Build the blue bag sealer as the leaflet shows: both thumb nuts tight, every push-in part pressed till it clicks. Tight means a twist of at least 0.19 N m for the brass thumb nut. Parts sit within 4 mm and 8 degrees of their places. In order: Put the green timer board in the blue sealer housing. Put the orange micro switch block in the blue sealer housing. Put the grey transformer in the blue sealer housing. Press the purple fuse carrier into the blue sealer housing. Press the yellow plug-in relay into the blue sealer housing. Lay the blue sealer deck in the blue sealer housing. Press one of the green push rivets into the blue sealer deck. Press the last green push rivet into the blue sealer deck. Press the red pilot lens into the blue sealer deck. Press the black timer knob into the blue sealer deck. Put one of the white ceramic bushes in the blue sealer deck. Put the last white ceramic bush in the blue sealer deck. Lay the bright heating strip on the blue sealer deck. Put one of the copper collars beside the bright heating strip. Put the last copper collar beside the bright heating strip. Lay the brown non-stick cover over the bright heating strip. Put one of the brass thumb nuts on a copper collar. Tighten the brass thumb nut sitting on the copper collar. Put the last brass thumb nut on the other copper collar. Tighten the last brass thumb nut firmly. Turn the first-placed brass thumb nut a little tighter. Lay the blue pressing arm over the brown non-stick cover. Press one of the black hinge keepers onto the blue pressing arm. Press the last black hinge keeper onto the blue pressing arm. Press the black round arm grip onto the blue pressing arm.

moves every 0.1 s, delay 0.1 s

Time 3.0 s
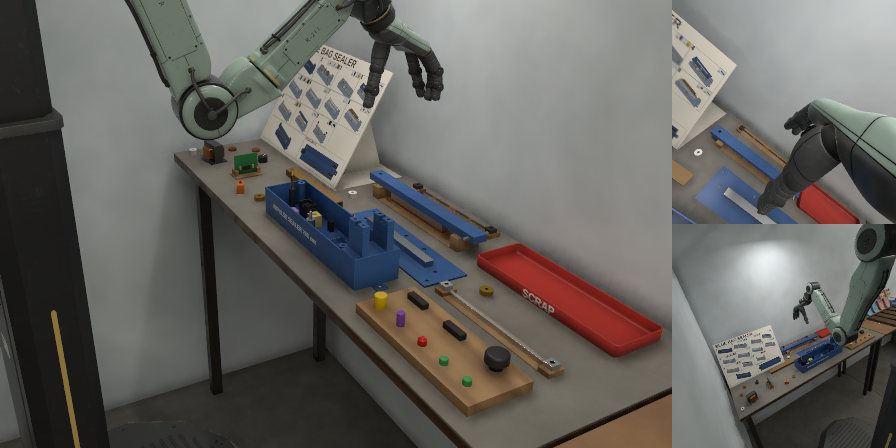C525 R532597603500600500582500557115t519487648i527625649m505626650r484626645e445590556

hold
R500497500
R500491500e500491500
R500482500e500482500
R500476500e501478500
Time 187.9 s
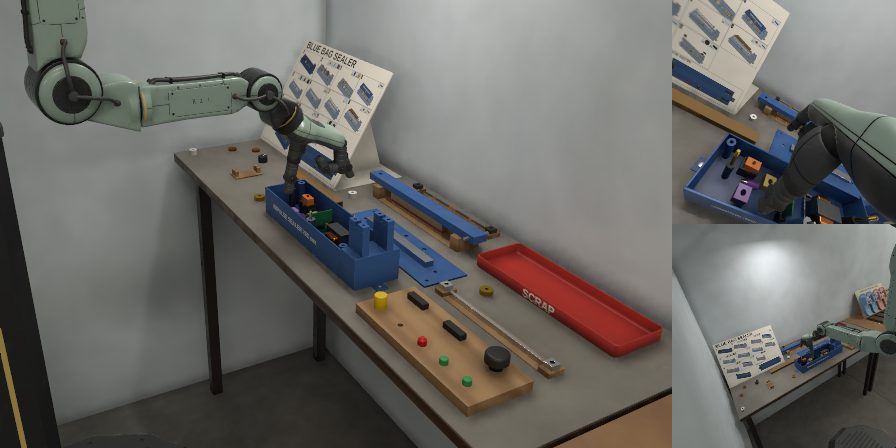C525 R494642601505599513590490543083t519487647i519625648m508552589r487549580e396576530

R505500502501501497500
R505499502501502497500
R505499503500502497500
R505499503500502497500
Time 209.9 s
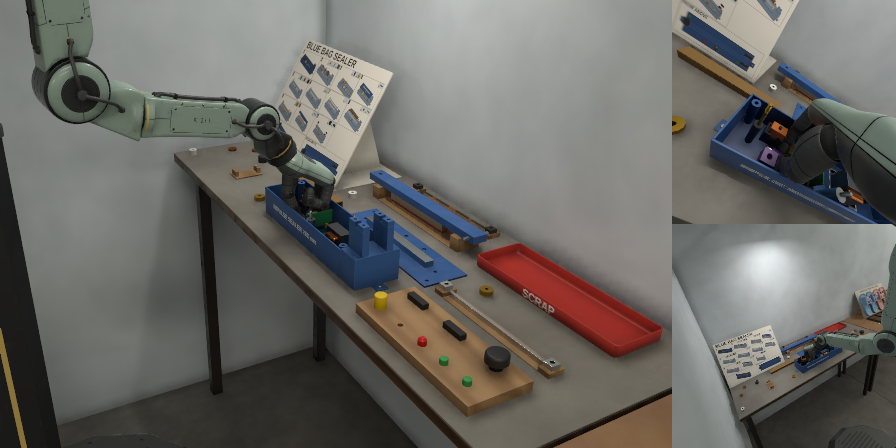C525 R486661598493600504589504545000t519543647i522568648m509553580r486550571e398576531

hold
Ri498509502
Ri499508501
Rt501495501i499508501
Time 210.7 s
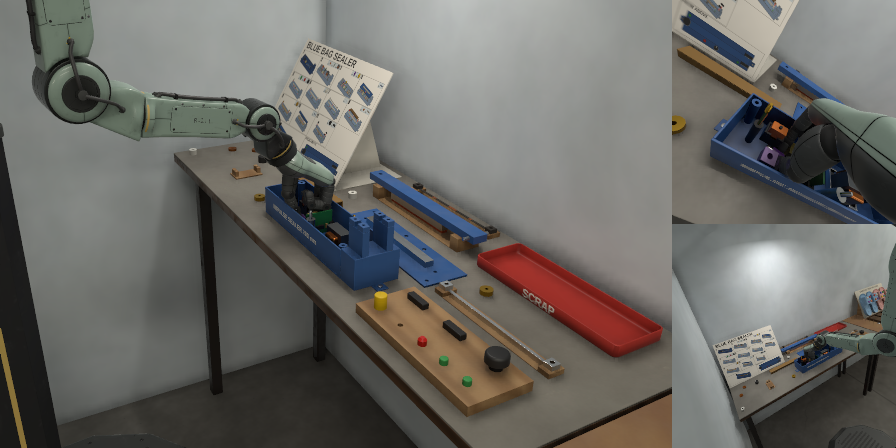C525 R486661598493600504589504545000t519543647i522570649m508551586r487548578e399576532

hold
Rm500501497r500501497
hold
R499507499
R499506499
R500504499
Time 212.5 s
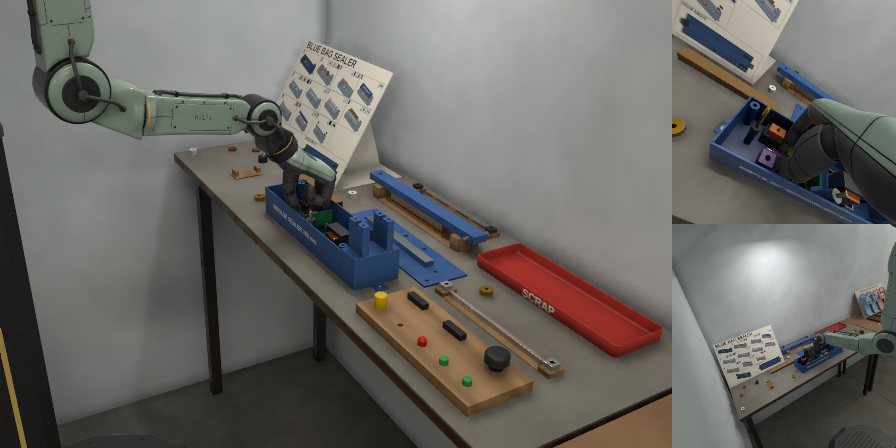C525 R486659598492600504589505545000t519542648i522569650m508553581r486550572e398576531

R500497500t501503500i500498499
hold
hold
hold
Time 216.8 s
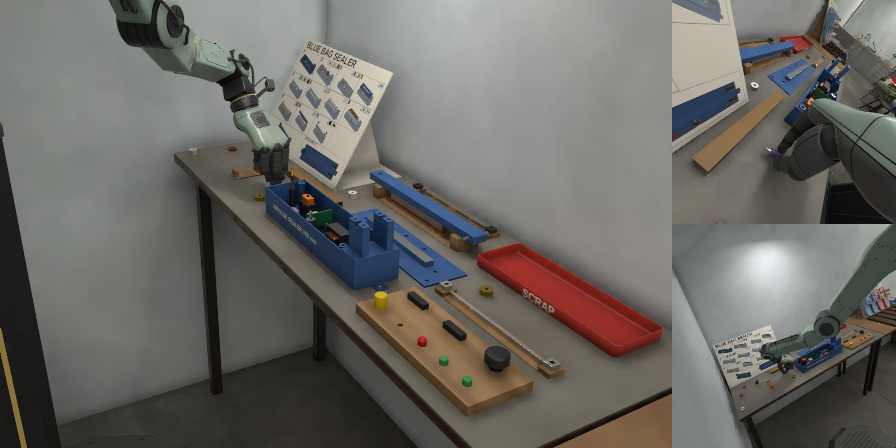C525 R466658642503600508562505422000t519543648i522569650m508553584r487549574e418559586

R501506499r500501497
R500507500t500504499m500500497
R500506501t499496501i499505502m499500507r500499506
R500505500t499495501i499506502m500500503
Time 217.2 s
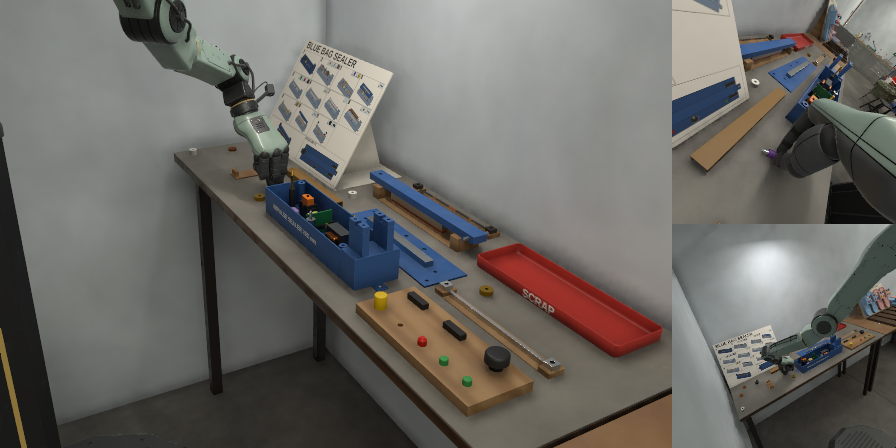C525 R466660642503600508562505422000t520548648i522564649m508553582r486550573e419557589

Rt500494501r500499506
R499505500i499505501m500500503
Rt500499500
Rt500501500m500500503
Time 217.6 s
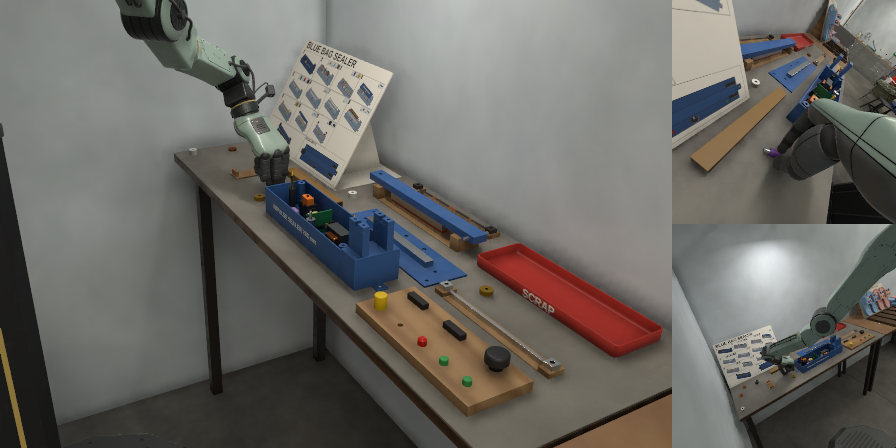C525 R466661642503600508562505422000t519543649i521570651m508553586r487549579e419557589

Rm500500501
Ri500499500
Ri500498500
Rt500499500i500498499
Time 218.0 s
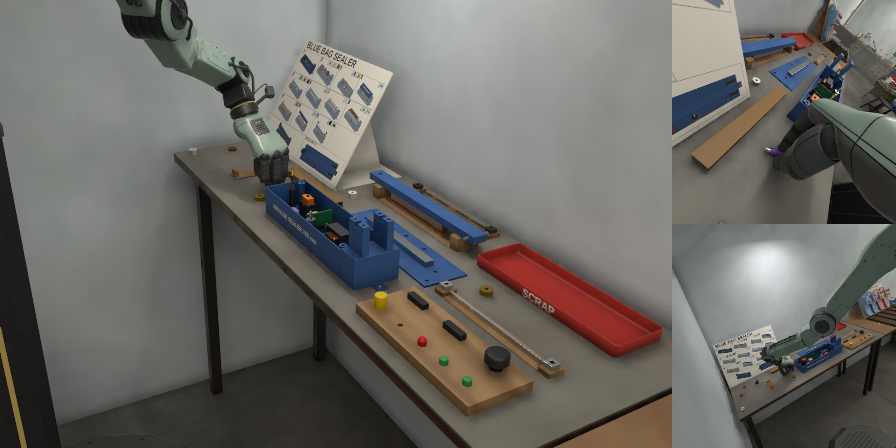C525 R466661642503600508562505422000t519543649i521572651m508552589r487549579e419557590

Rt500496500i500502499
Rt500491499i499507498
Rt500487499i499512498
Rt500492500i499511499
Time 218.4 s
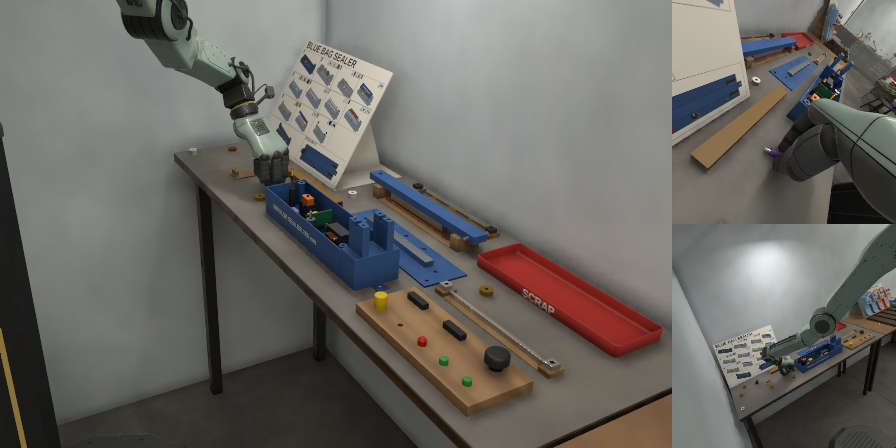C525 R466662642502600508562505422004t519539649i521573650m508552590r487549579e419557590

Ri499504501
hold
Rt500501500
Ri500498500
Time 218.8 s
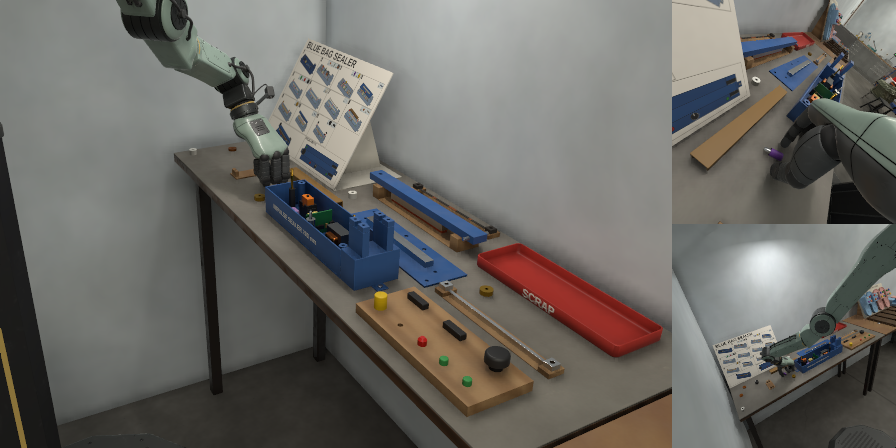C525 R466661642502600508562505422017t519531649i520582650m508552589r487549579e419557590

Ri500498500
Ri500498500
Ri500498500
Ri500498500
R500497500i500498500
R500493500
R500490500i500500499
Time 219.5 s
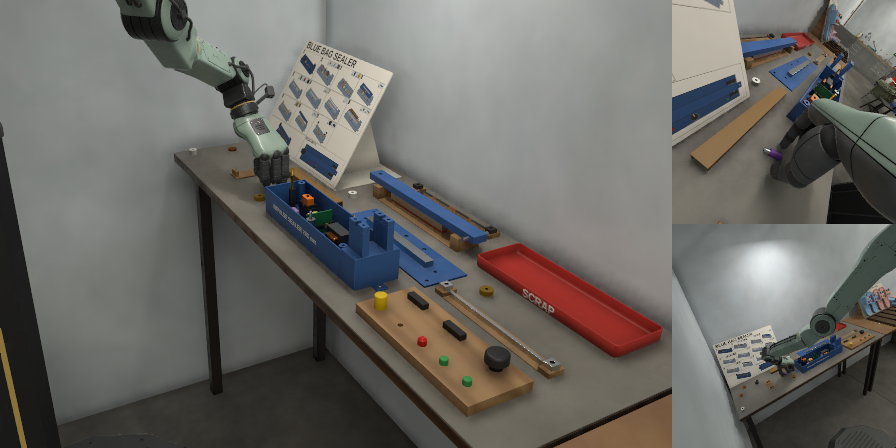C525 R466661642502600508562505422015t519532649i520580650m508552589r487549579e419557589

R500490500i500501500
R500492500
R501493501
R501495500
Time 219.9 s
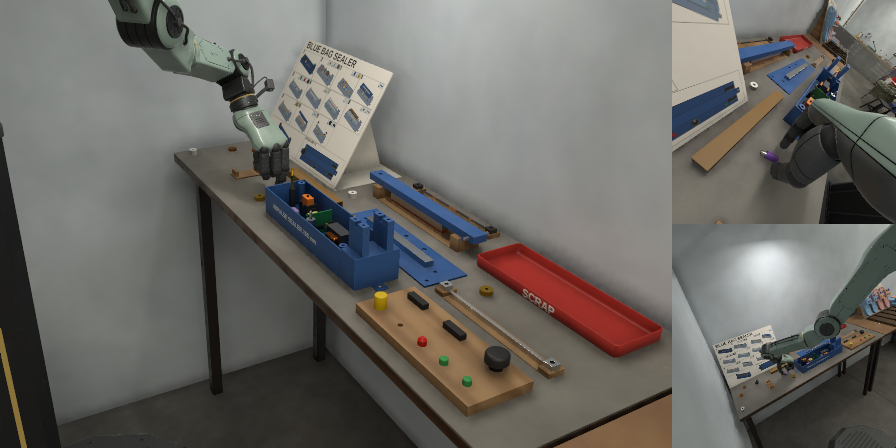C525 R466657642502600508562505422015t519532649i520580650m508552590r487549579e418560585

hold
R500499500
hold
hold
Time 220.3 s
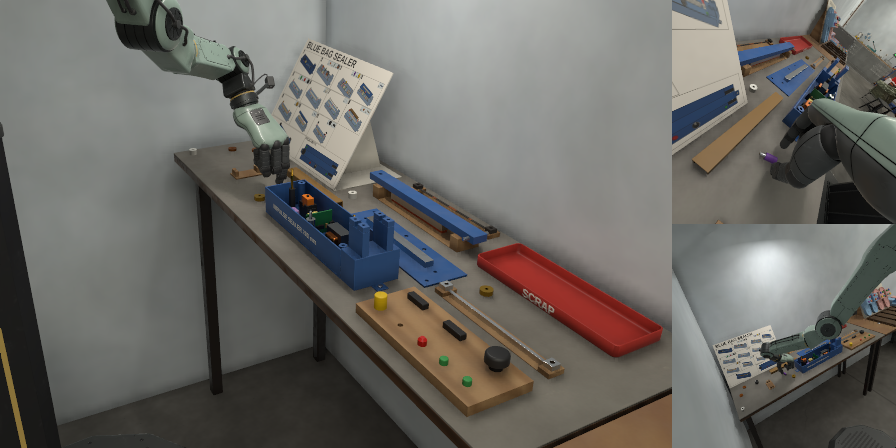C525 R466655642502600508562505422016t519532649i520580650m508552590r487549579e417560585

hold
hold
R499492498499496501500
R498484497498492501500
R497488495497488501500
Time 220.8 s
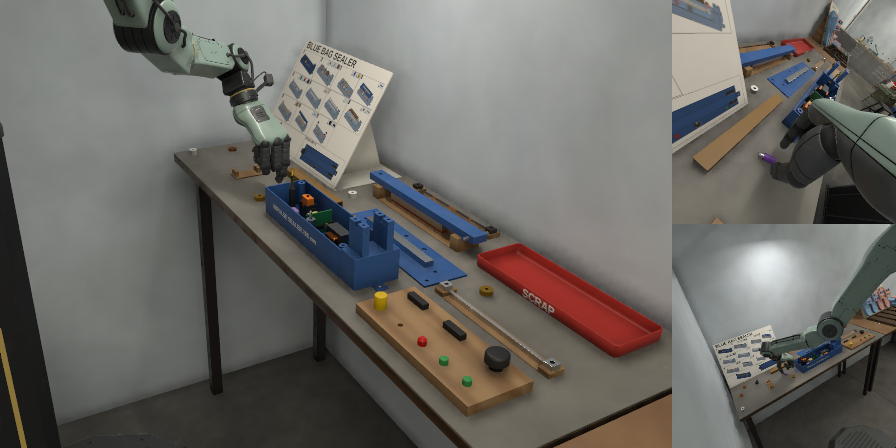C525 R466653641501600507566505425016t519532649i520580650m508552590r487549579e417561583

R496496493496484502500
R496500492496482502500
R496500493496482502500
R496500494495482502500
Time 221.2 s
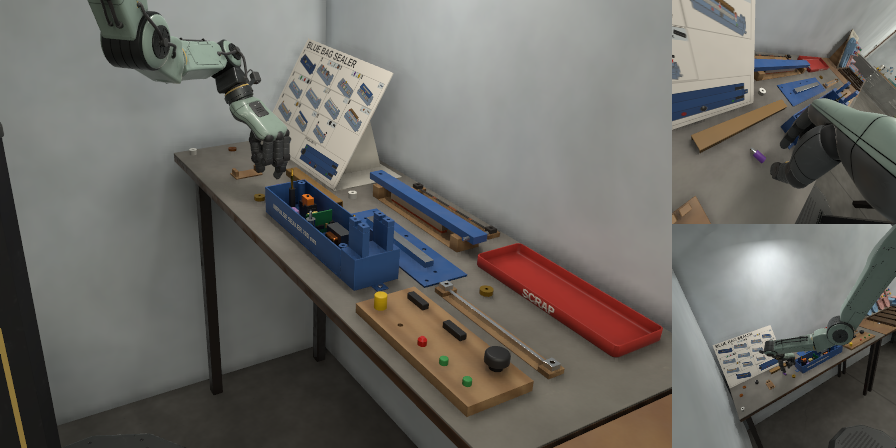C525 R464651638497600501582503443016t519532649i520580650m508552590r487549579e414566574

R496500494496482501500
R496500493496483501500
R496500492496483502500
R496500494496482502500
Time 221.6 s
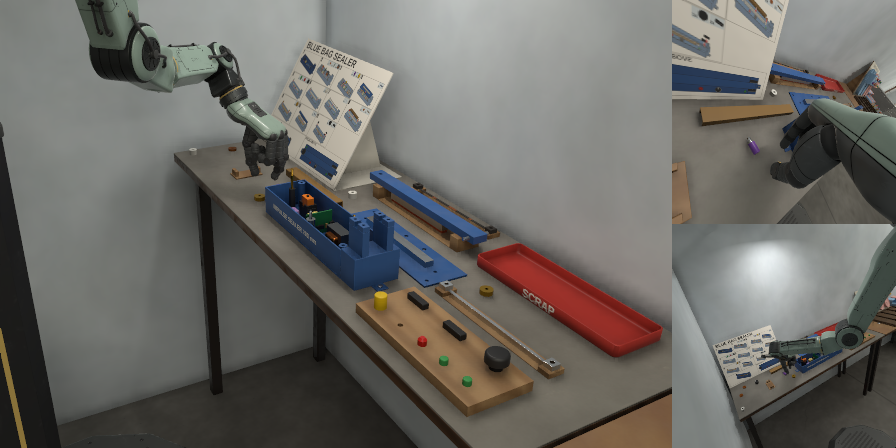C525 R462651635496600493594502467016t519532649i520580650m508552590r487549579e411570567

R496500494496483501500
R496500494496483500500
R496500495495482500500
R496500495495482500500
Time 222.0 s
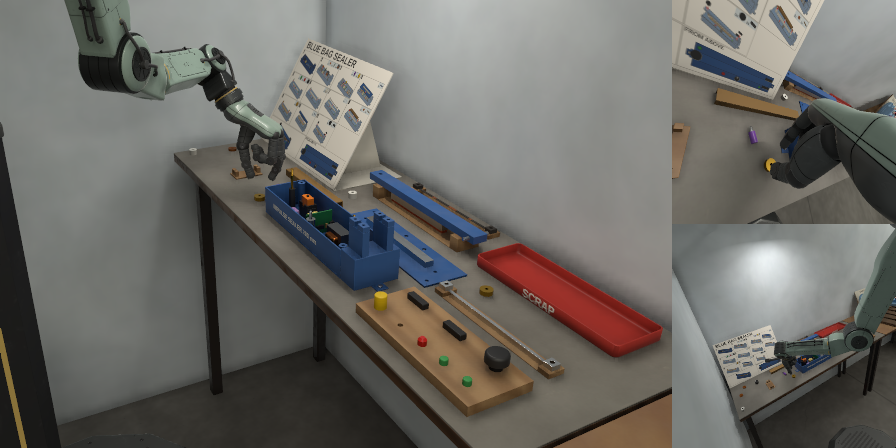C525 R460651632497599485600502493016t519532649i520580650m508552590r487549579e408572559

R497500495496483500500
R497500496496483499500
R497500496496483499500
R496500497496482499500
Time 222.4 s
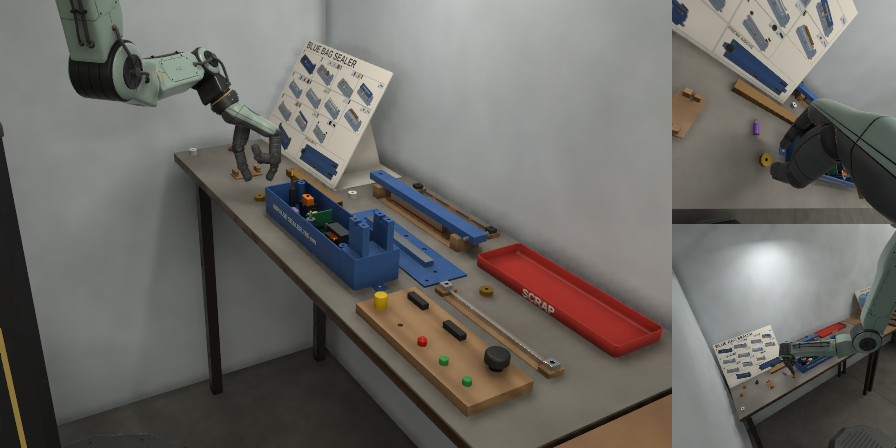C525 R459650630503597478598502521016t519532649i520580650m508552590r487549579e406574552

R496500496496482498500
R497500497496483498500
R498500497496483498500
R498500498497483498500
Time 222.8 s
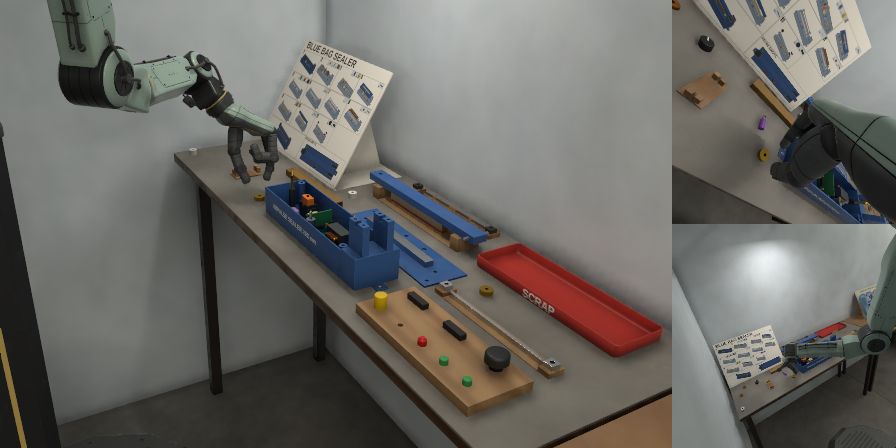C525 R458650628512595473589502546016t519532649i520580650m508552590r487549579e404575546

R498500498497483497500
R498500498497482497500
R499500498497482497500
R499500499497483497500
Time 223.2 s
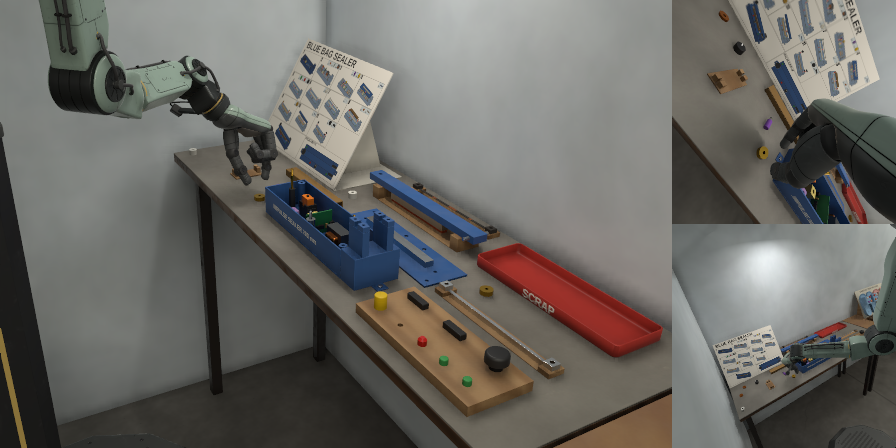C525 R458650627524593473573501569016t519532649i520580650m508552590r487549579e402576539

R499500500498483496500
R499500500498482496500
R500501499498482496500
R500500500499483496500
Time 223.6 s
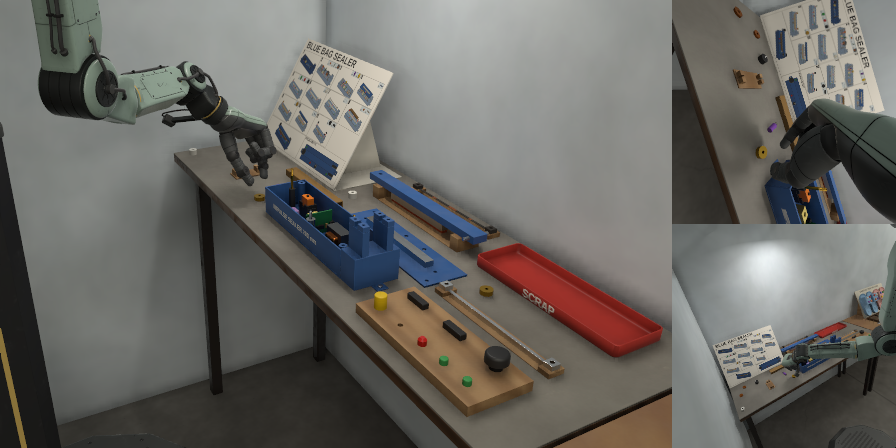C525 R458650628536590477551501586016t519532649i520580650m508552590r487549579e401576533

R500500500499483496500
R501500501499482496500
R501501501499482495500
R501500502500483495500
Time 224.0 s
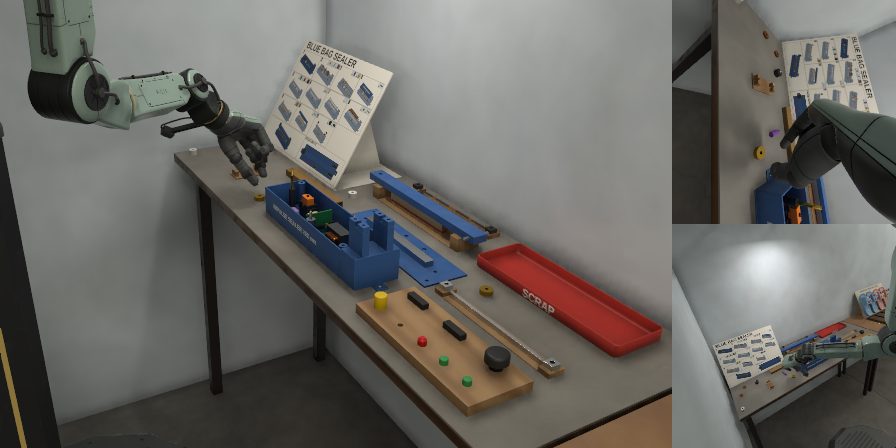C525 R459650628547587487526500596016t519532649i520580650m508552590r487549579e399576528

R502500502500483496500
R502501502500483496500
R502501502501484496500
R503501502501485496500
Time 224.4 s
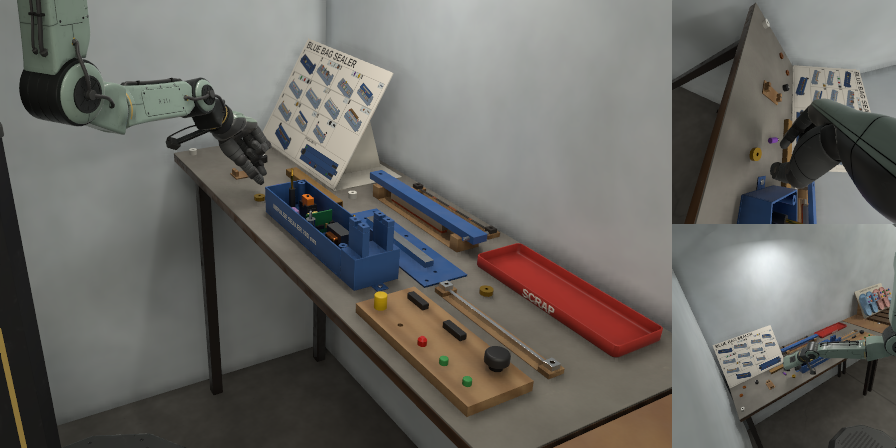C525 R460650630555584500500500600016t519532649i520580650m508552590r487549579e397576525

R503500502501486496500
R503500502501487497500
R503501501501487497500
R503501502501487497500
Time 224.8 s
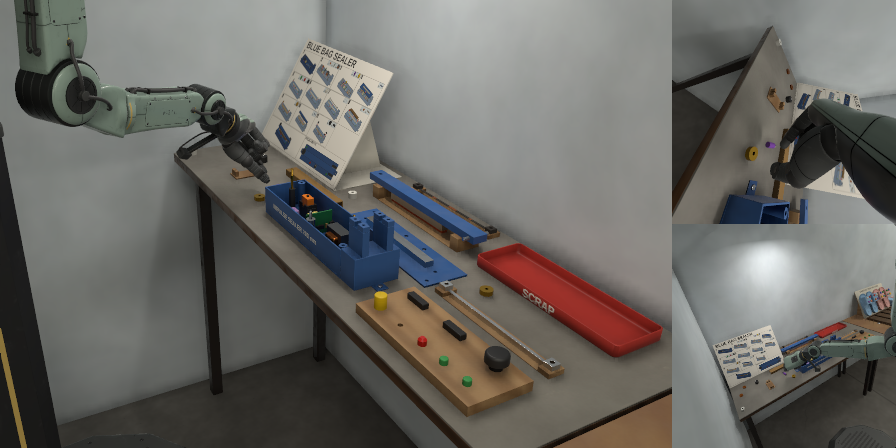C525 R461650631558580514479498598016t519532649i520580650m508552590r487549579e396575525

R502501502501488497500
R503500503501488496500
R504500503501487496500
R504501503501486497500
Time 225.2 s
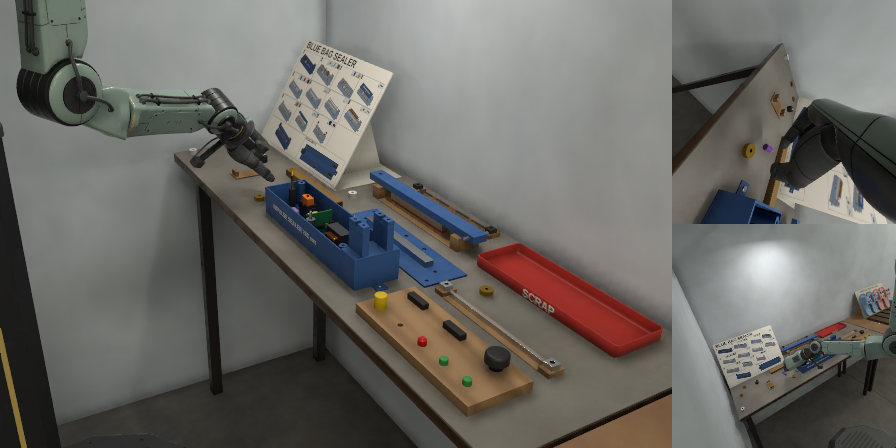C525 R462650633558577526461499592016t519532649i520580650m508552590r487549579e395576526

R504501503502484496500
R505500503502483496500
R505501504501483496500
R504501504501486496500
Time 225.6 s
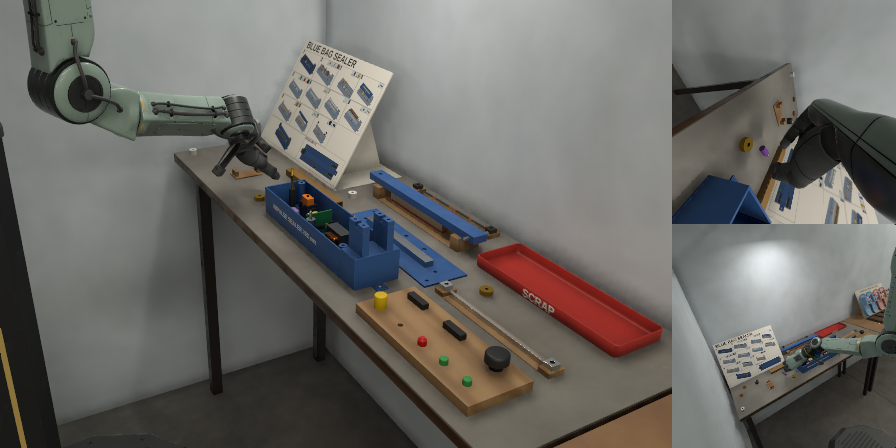C525 R464650635554573542440499580016t519532649i520580650m508552590r487549579e398576530

hold
R501500500500498500500
hold
hold
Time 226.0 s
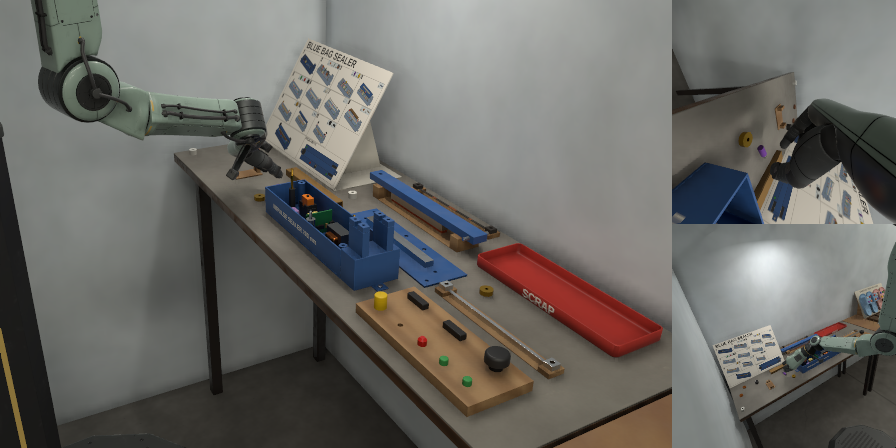C525 R465650636552571548432500573016t519532649i520580650m508552590r487549579e401576533

R500508500500499500500
R500514500500498499500
R500510500
hold
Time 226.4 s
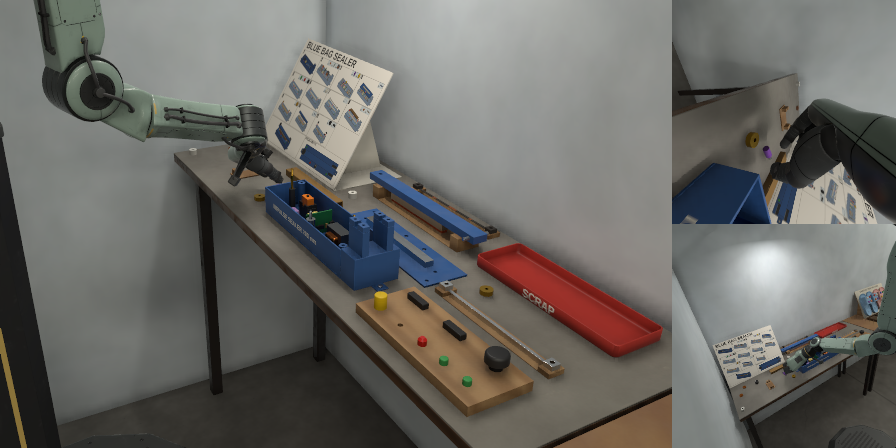C525 R464654636551571549431500572016t519532649i520580650m508552590r487549579e402576534

hold
hold
hold
hold
R501506508503500497500
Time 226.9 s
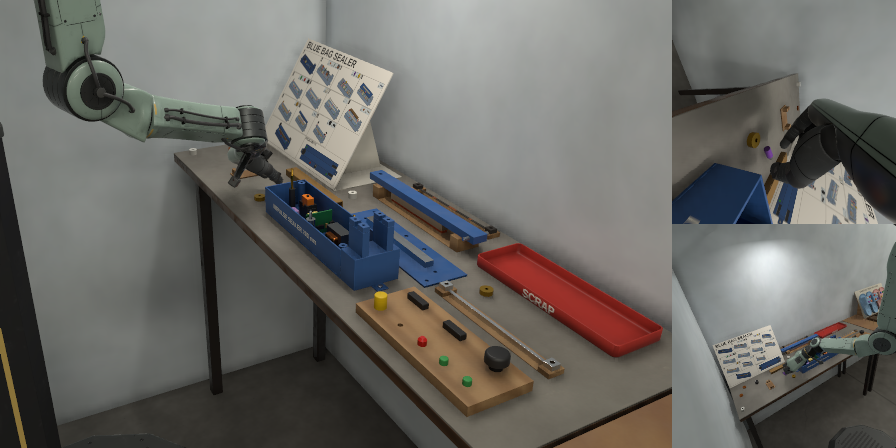C525 R464654636551570549431500572016t519532649i520580650m508552590r487549579e402576534

R501512515507501493500
R500514513506501494500
R500513507503500496500
R501510503
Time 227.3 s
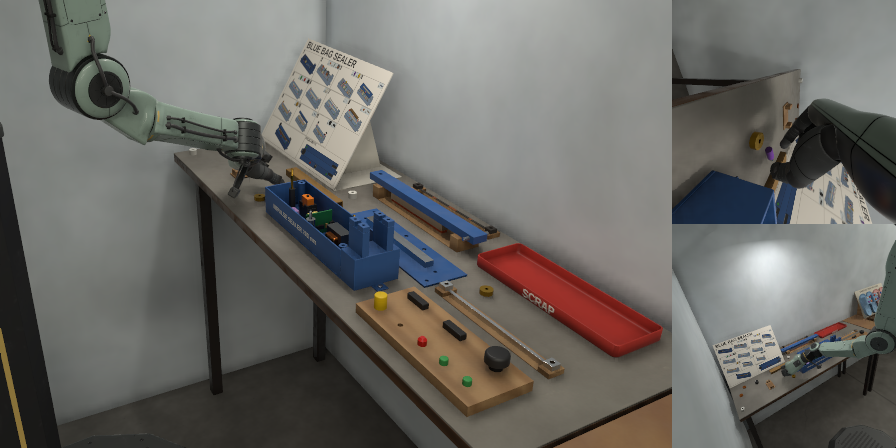C525 R465658641556563553431500573016t519532649i520580650m508552590r487549579e404576537

R500509500t500501500i500497500
R500506499t500505500i500494500
R500504500
Rt500504500i501494500
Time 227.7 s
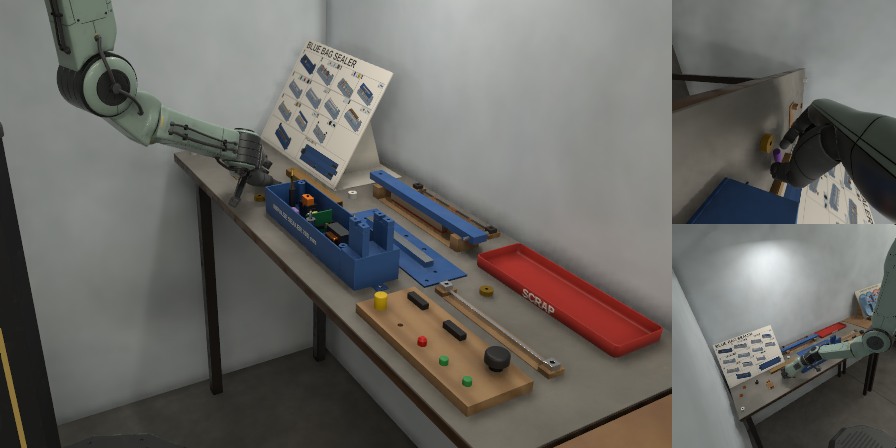C525 R465662641557562554431501573013t519533649i520578650m508552590r487549579e406576539

Rt500504500i501494500
Rt500504500i501494500
Rt500504500i501494500
Rt500504500i501494500
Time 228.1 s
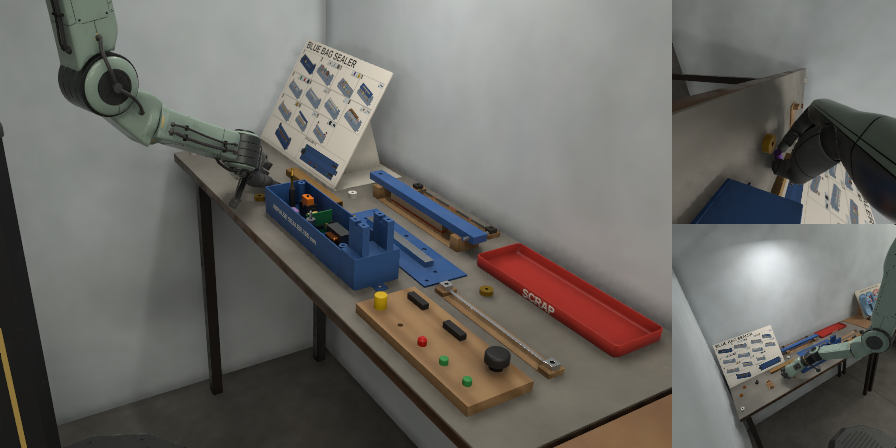C525 R465662642557562554431501573004t520539649i522570651m508552590r487549579e406576539

Rt500501500i500497499
Rt501504499i501494498m500500499r500500499
Rt501509497i501491496m500499496r500500496
hold
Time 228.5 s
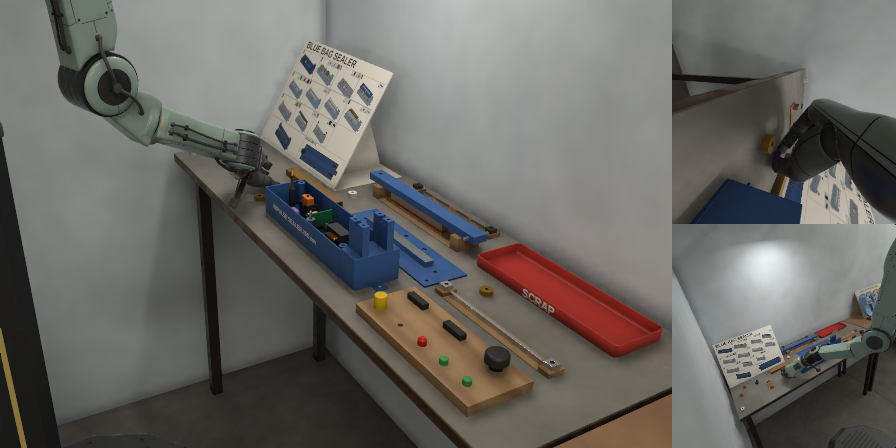C525 R465662642557562554431501573002t519539649i522568651m508552589r487549579e406576539

Rt501510497i502491497m500500496r500500496
Rm500500496r500500497
Ri502490497m500500496r500500497
R500499500t501510497i501490497m500500496r500501497
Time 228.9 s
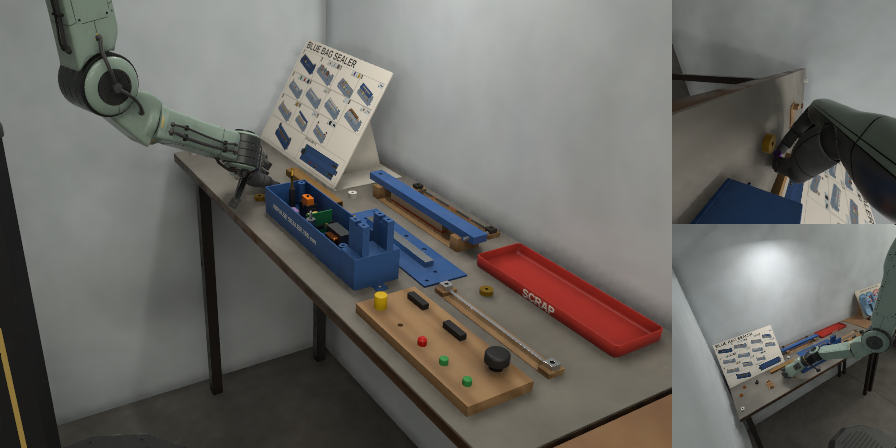C525 R465662642557562554431501573000t520541648i522567650m508552584r487549574e406576539

R500494500m500500496r500501497
R500486500m500500496r500501497
R500477499500501501500t501511497i502489496m500500496r500501497
R500472498501503502500m500501497r500501497
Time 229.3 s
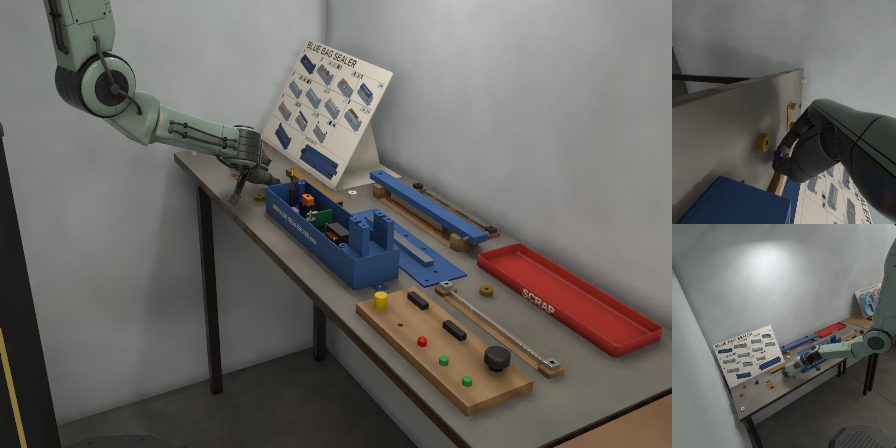C525 R465659642557562554431501573000t520541648i522567650m508552579r487550571e405576538

R501477497502508504500
R501486496502513507500
R501491495502516508500i501490497m500501499r500501499
R502492495503516508500
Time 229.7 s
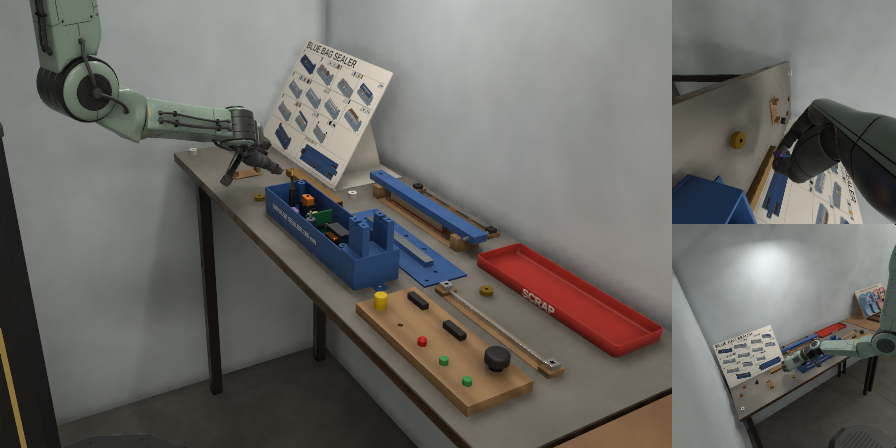C525 R466650640559565548440495580000t520541648i522567650m508553576r487551568e400576532

R502491495503516509500
R501492494503516509500
R502493494502515507500
R502494495502513507500
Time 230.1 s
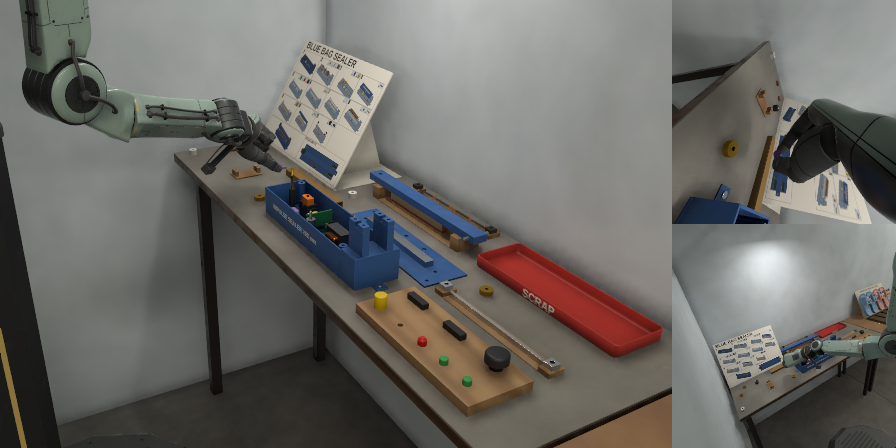C525 R466647637560572536463485592001t520541648i522567651m508554576r487552567e396576528

R502493496502512507500
R502494496502512506500
R501495496502511506500
R501495496502511506500
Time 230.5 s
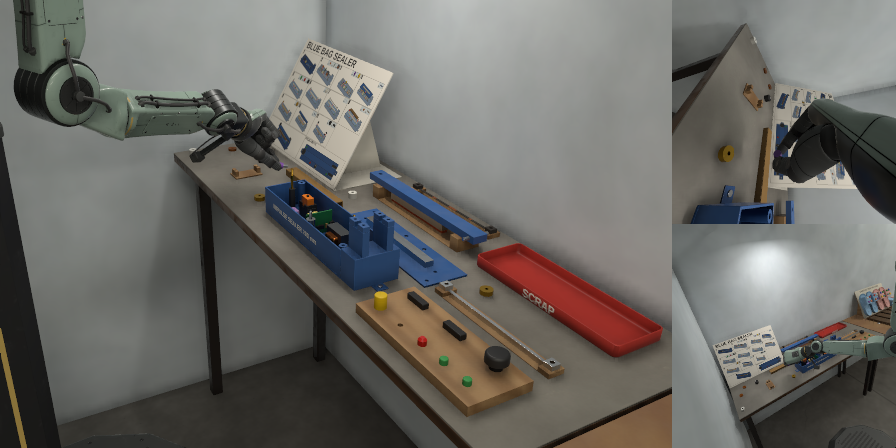C525 R467644634558577526484480597001t519541648i522567651m508554576r487552567e395575525

R502494496501511506500
R502494496501511506500
R502494496502512507500
R502494496502513507500
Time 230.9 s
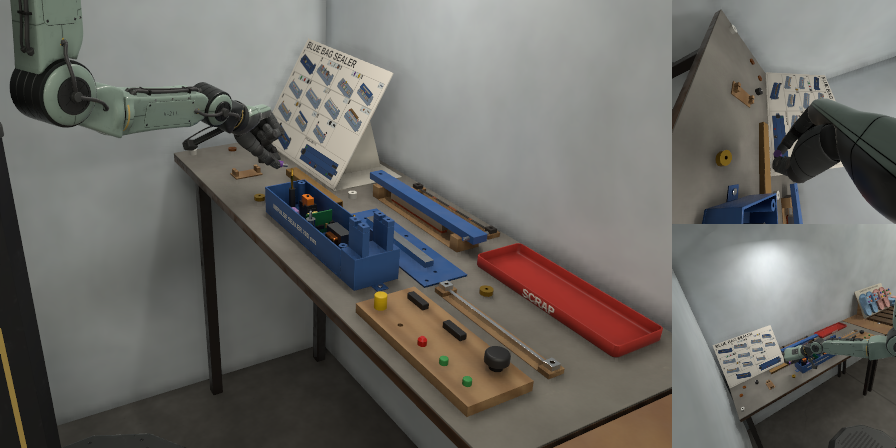C525 R468642632554582518502477597001t519541648i522567651m508554576r487552567e394575523

R503493495502513507500
R503493494502515508500
R503492494502516509500
R504492494502516509500
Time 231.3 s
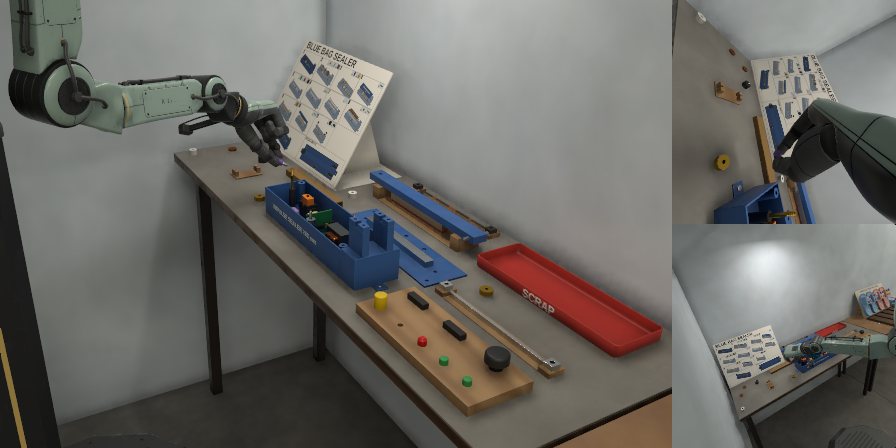C525 R469639630547588510525475594001t519541648i522567651m508554576r487552567e394575523

R504492494502516509500
R503492494502517508500
R503492493502517508500
R504492494502516509500
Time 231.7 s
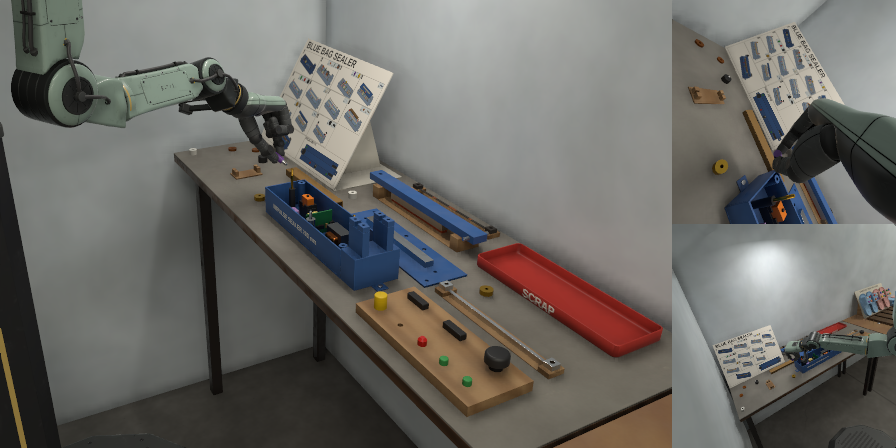C525 R470636626536593503551478583001t519541648i522567651m508554576r487552567e395575523

R504492494502516509500
R504492493502516509500
R504493493502516508500
R504493493503516508500
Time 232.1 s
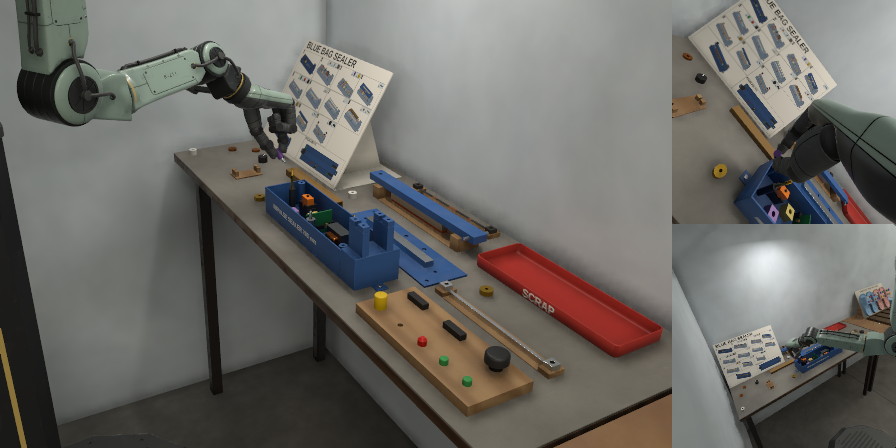C525 R471633623523597499572483567001t519541648i522567651m508554576r487552567e396576525

R503493493503516507500
R503494493503516506500
R503495493504516506500
R503496492504516505500
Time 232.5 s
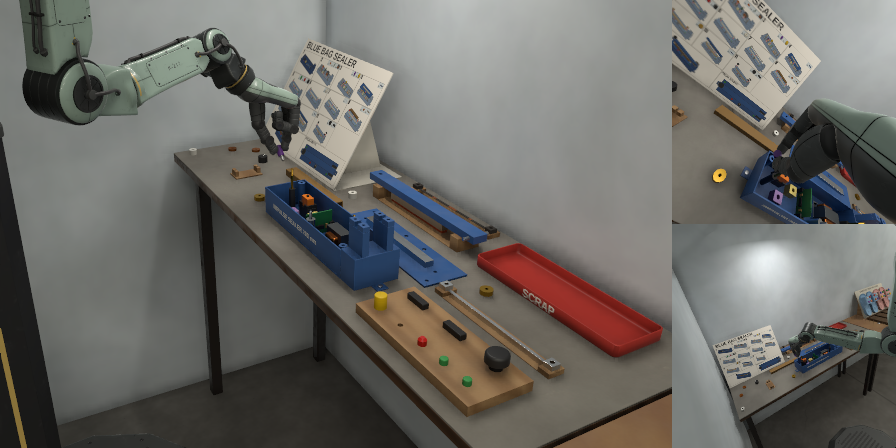C525 R472630620512599500588489546001t519541648i522567651m508554576r487552567e397576528

R503496492505516505500
R503496492506516504500
R503497492506516503500
R502498492506516502500
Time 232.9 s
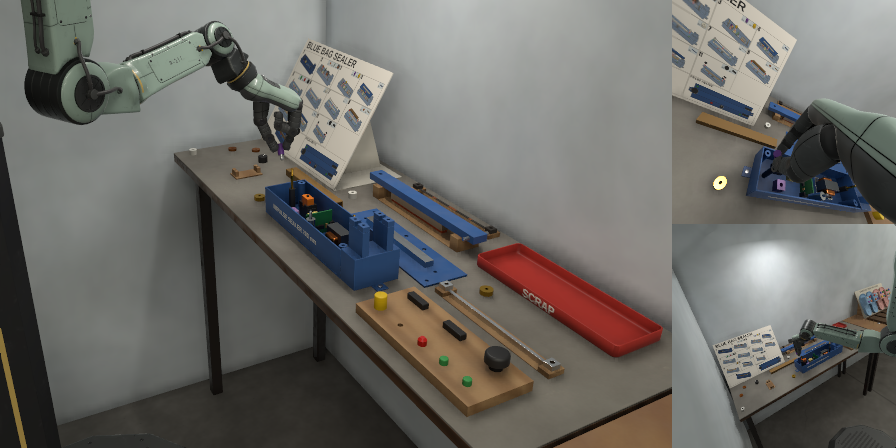C525 R473628617505600507597494522001t519541648i522567651m508554576r487552567e398576528

R501499491506516501500
R501499491507516500500
R501499492507517500500
R502500492507517500500
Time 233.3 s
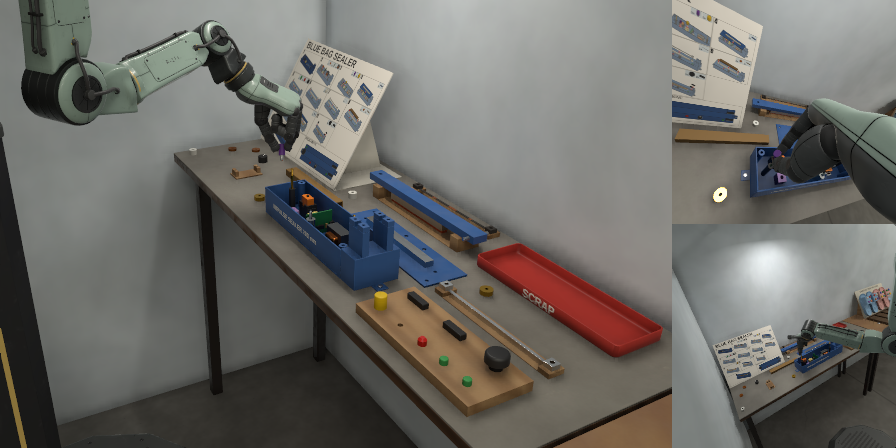C525 R474627613506599516600495496001t519541648i522567651m508554576r487552567e397576527

R502500492508517499500
R501500492508517499500
R501501492507517499500
R501502492507516498500
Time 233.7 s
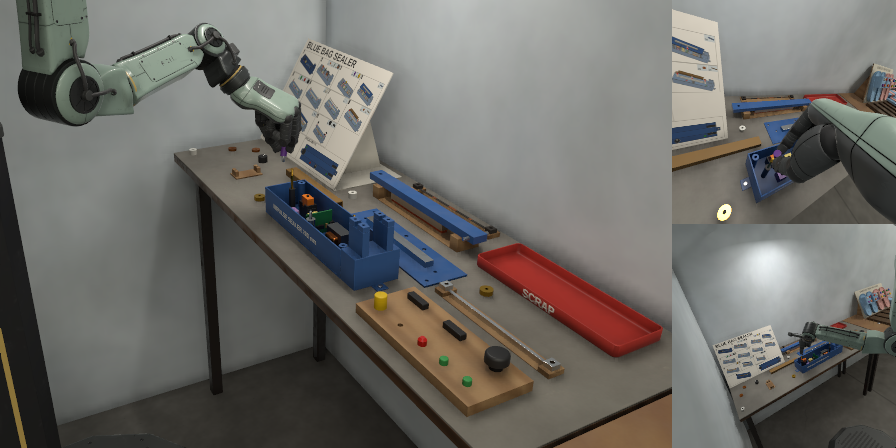C525 R475627610512596526595496469001t519541648i522567651m508554576r487552567e396575525

R501502492506516497500
R500503493506517497500
R500503494506515497500
R501502496503509498500
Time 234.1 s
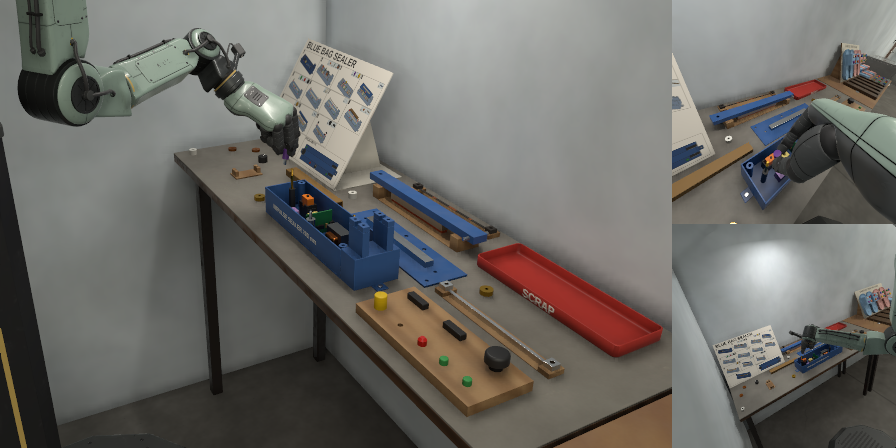C525 R476627607523592532584497446001t519541648i522567651m508554576r487552567e397575525

hold
R500500501
hold
hold
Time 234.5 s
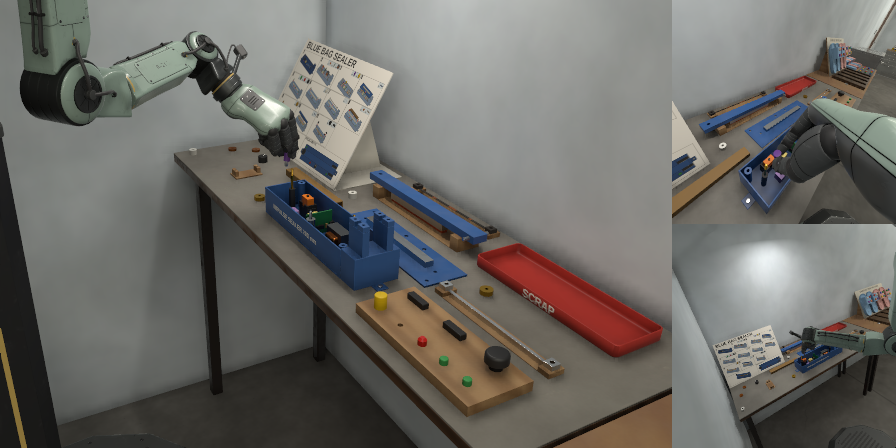C525 R476628606528591532579497439001t519541648i522567651m508554576r487552567e397576525

R500500499501501500500
R500502497503507498500
R500505494505513496500
R500506493505516495500
